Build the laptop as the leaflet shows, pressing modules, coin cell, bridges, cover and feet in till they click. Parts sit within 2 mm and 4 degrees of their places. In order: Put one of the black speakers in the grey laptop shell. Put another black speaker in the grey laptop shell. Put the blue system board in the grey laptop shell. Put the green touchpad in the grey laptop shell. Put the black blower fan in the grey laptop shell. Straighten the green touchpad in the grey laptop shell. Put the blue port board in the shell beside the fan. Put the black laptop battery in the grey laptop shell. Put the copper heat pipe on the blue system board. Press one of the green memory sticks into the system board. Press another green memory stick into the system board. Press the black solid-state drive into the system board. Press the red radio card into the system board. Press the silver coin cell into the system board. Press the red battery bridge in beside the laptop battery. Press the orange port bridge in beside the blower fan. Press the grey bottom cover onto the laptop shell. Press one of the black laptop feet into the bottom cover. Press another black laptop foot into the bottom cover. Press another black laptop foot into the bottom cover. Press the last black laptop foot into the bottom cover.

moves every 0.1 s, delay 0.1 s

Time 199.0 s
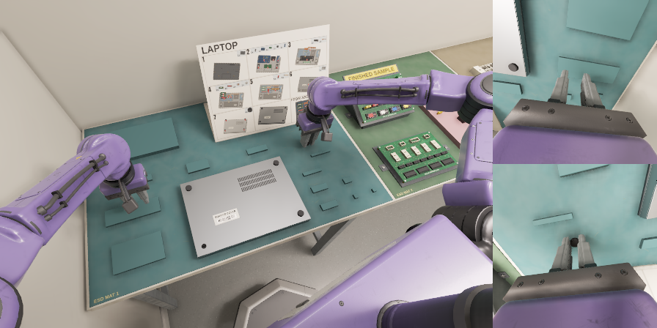C557 R553673385500600501406500466016e626592352 L431663324500600500406500467026e435571249

R489477488
R478486478
R469493469e482491505
R458498457e472490508
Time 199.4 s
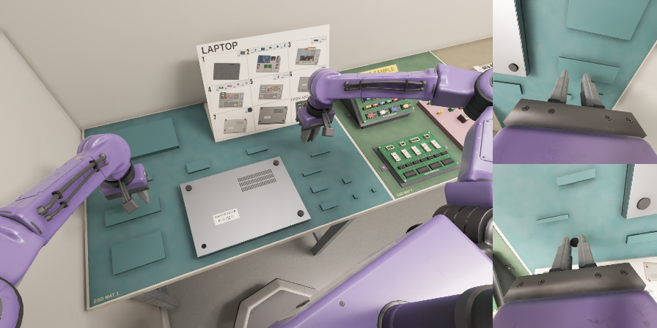C557 R549666380500600501406500466016e624588352 L431663324500600500406500467026e435571249

R450500449e465488509
R445500442e456483508
R442500440e448483507
R441500439e443484504
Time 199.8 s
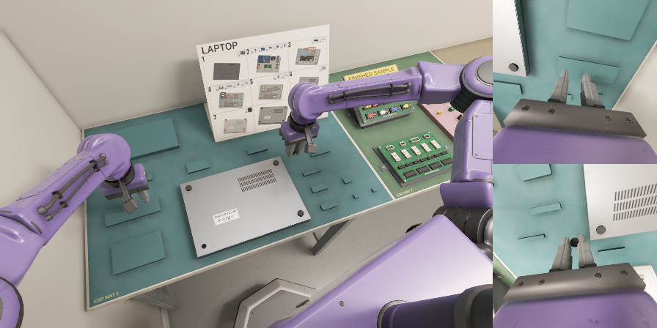C557 R531665360501600501406501466016e610583354 L431663324500600500406500467026e435571249

R440500438e439486501
R441500438e436488497
R440500438e434490492
R440500438e432493487
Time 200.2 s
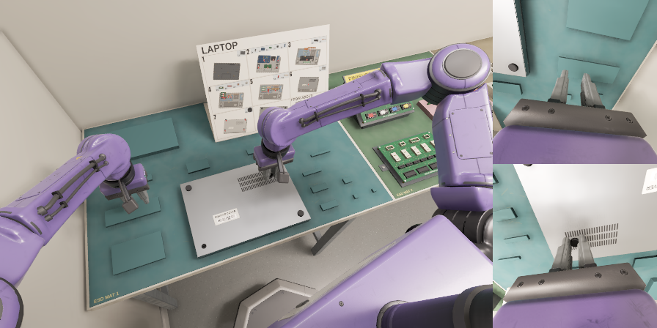C557 R513665340501600501406501466016e589578352 L431663324500600500406500467026e435571249

R440500438e432496482
R440500438499500501500e433499477
R441500439e435502473
R443500441e439504469
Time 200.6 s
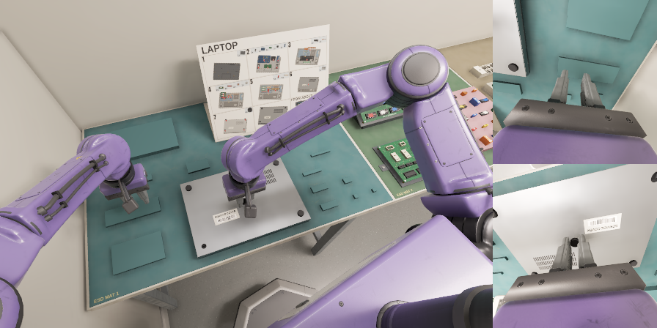C557 R497666321501600501406501466016e566578344 L431663324500600500406500467026e435572249

R447499446e445506468
R455499454e455507470
R464500464e466508475
R476501476
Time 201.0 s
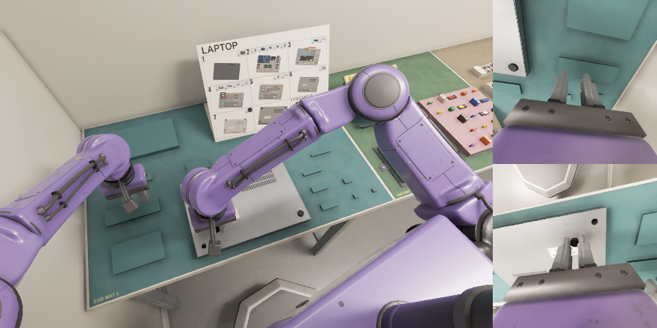C557 R481666303501600500406501466016e550580334 L431663324500600500406500467026e435571249

R485502486
R493504493
R497506497
hold
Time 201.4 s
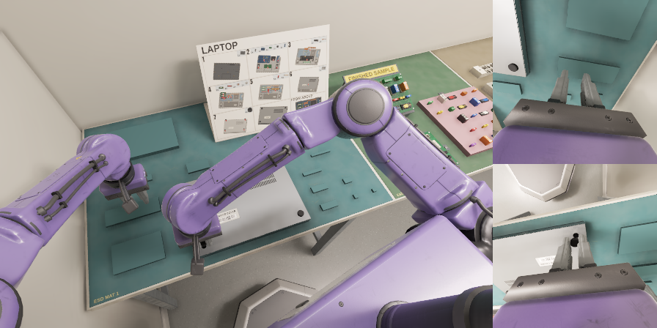C557 R476666298500600500406500466016e547581330 L431663324500600500406500467026e435572249

hold
hold
hold
R500503500
R500507500
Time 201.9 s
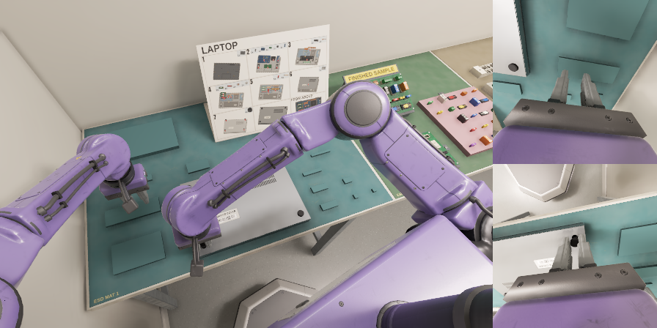C557 R476667298500600500406500466016e546582330 L431663324500600500406500467026e435572249

R500513500
R500516500
R500518500500500501500e496511502
R500518500
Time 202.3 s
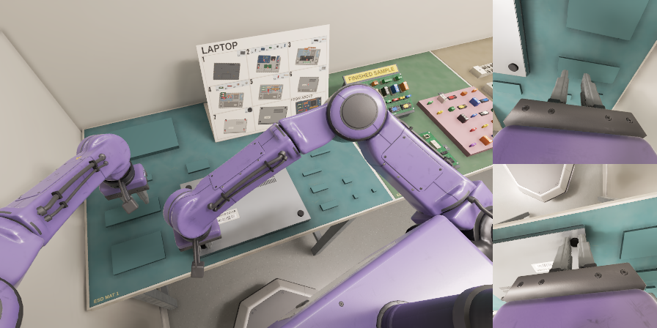C557 R476672298500600500406500466016e545583330 L432663324500600500406500467026e435572249

R500516500
R500517500
hold
R500514501
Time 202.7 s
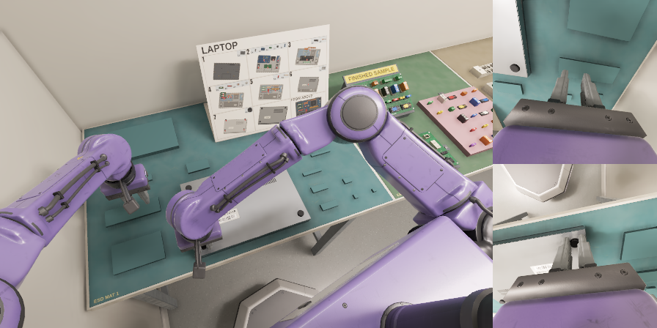C557 R476672298499600500406499467016e545584331 L432663324500600500406500467026e435571249

R500511501
R500507501
R500503501
R500500501
R500499500
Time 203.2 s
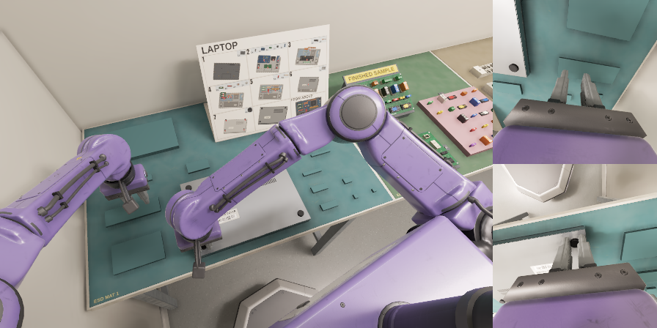C557 R476672298500600500406500466016e546584331 L431663324500600500406500467026e435572249

hold
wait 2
R500499500500500500510
hold
hold
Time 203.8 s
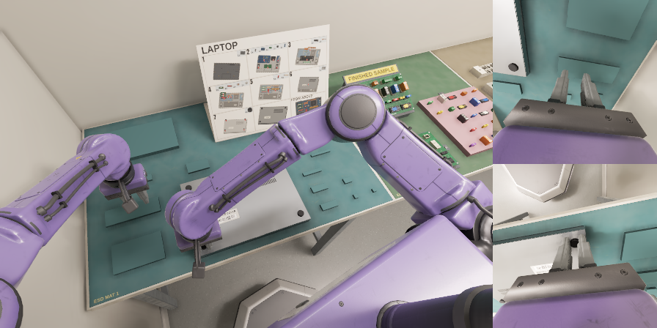C557 R476672298500600500406500467026e546583330 L431663324500600500406500467026e435571249

hold
R500497500
R500491500
R501480500e505491501 L500500500500499500540
R504467499e509484501 L500500500500499500540
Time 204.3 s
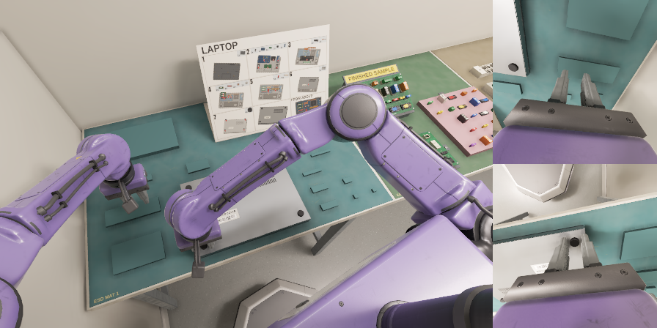C557 R476670298500600500406500467026e546582330 L431663324500600500406500467029e435571249

R514456496500500500540e518475503 L500500500500500500540
R530450490500500500540e528466504 L501500500500500500527
R544451485500500500540e537462506
R553456482500500500527e542463506 L501499500
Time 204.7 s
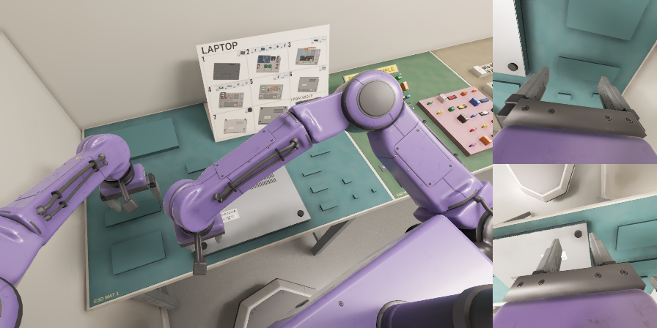C557 R481656296499600500406499467078e554572332 L431663324500600500406500466094e435571249

R548467484e537471504
R534481489500500499500e525482502
R518492494e512492501
hold
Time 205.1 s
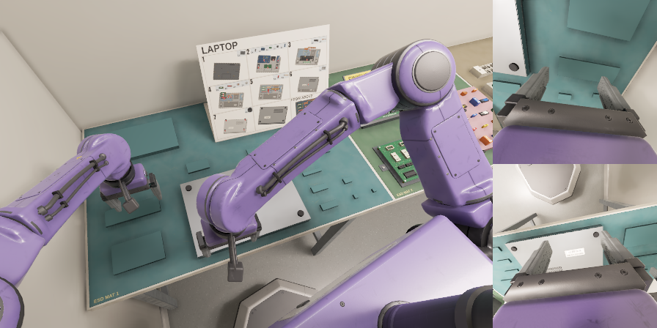C557 R496646292499600500406499467094e564565334 L432663324500600500406500466094e435572249

hold
hold
hold
hold
